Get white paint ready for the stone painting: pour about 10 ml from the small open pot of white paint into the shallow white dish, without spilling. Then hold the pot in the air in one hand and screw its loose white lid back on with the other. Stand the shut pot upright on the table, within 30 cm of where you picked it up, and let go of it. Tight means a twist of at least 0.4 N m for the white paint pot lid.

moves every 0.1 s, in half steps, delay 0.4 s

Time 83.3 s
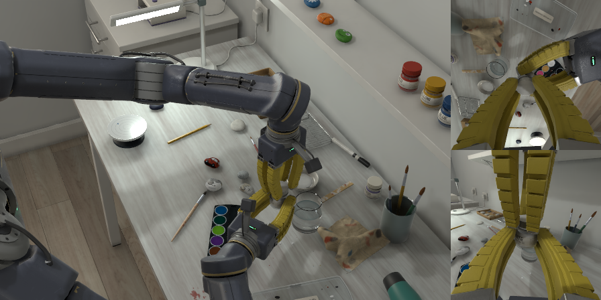C542 R521749493549503587587501451034e501725358 L521740492501600500427501431024e450703538

hold
hold
hold
hold
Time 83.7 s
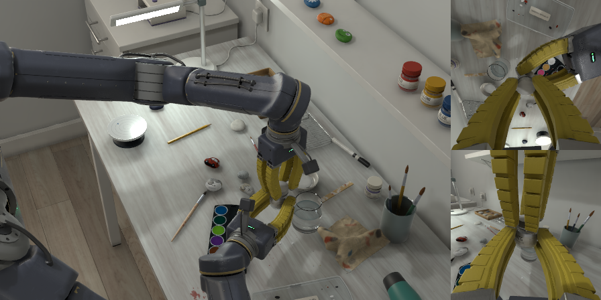C542 R521749493551503586586501449034e500725359 L521740492501600500422501437024e450703537

hold
L498500501500506500500
hold
hold
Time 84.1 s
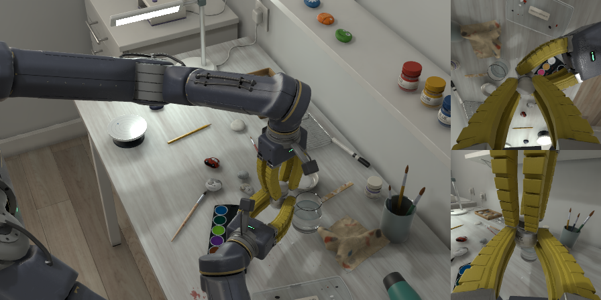C542 R521749493551503586586501449034e500725359 L521740492501600500421501438024e450703537

L500500500501504502500
hold
hold
hold
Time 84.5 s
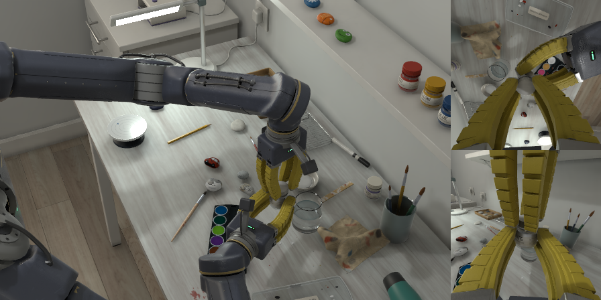C542 R521749493551503586586501449034e500725359 L521740492501600500421501439024e450703537

hold
hold
hold
hold
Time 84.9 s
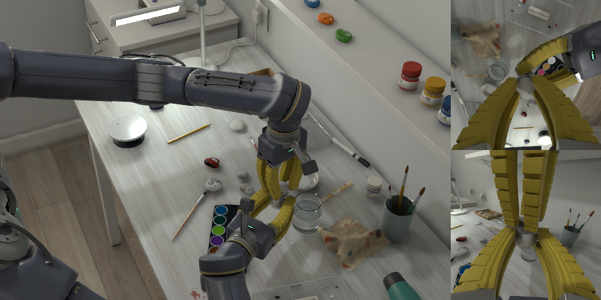C542 R521749493551503586586501449034e500725359 L521740492501600500421501439024e450703537

R500500500500496500529
hold
hold
hold
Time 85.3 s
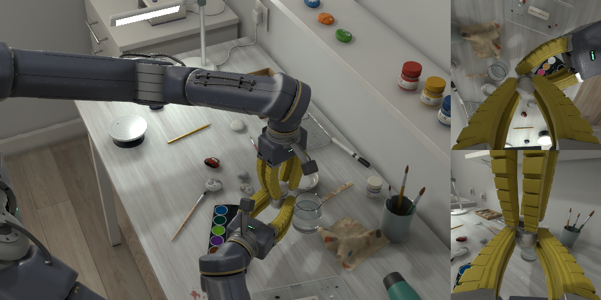C542 R521749493551503586586501449034e500725359 L521740492501600500421501439024e450703537

hold
hold
L500498500500498500500
R495500494
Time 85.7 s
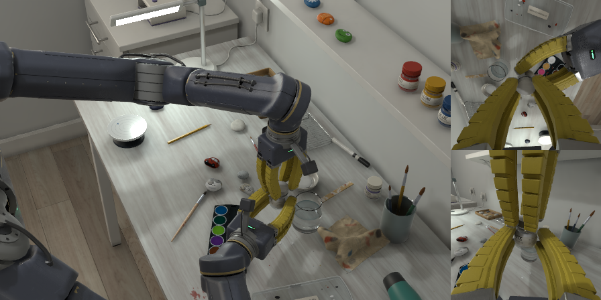C542 R521749493550503586586501450045e500725359 L521740492501600500420501440023e450703537

R490500485
R483500470
R476498455
R468498444 L501504507500496500500
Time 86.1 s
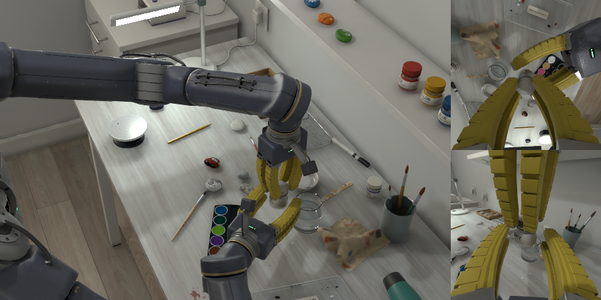C542 R521749493549503587587501451063e501725359 L521740492501600500420501440023e450703537

R463500435 L499510518500492500500
R465500438 L499522540500486500500
R469500446 L499532560499480498500
R478498464e491492466 L500540577499476498500e468530524
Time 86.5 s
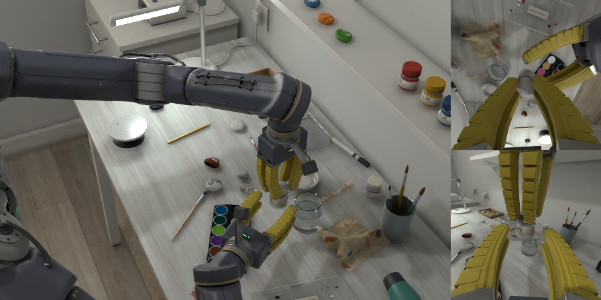C542 R517749485549503587587501451063e499725353 L521740492501600500420501440023e450703537

R486500476 L500544585500472500500e466532522
R496500488 L499546588502470499500
L499548588502470499500
R500500500 L500548582502472499500
